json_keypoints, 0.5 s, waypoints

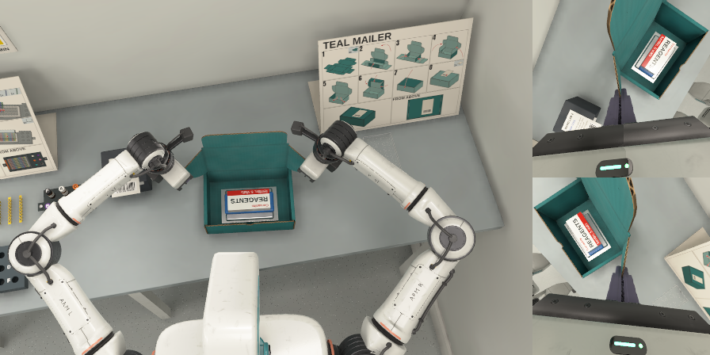R 531 -182 154, 15 17 -97, 76 -65 0, 2. L 528 134 156, 15 -17 -97, -75 -66 0, 2. Base. Camera -2 -46 1427, 38 -2 -93, -6 -100 0
{"right": {"points": [512.3, -202.6, 270.7, 522.2, -174.6, 153.9, 539.0, -189.0, 154.0]}, "left": {"points": [509.8, 155.0, 272.8, 519.8, 127.1, 156.0, 536.4, 141.6, 156.0]}, "base": [0.0, 0.0, 0.000]}

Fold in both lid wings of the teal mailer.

{"right": {"points": [455.9, -144.6, 256.2, 496.5, -129.9, 143.8, 499.7, -149.6, 144.2]}, "left": {"points": [452.8, 95.1, 258.1, 494.1, 81.4, 145.8, 496.8, 101.2, 146.2]}, "base": [0.1, 0.1, 0.000]}
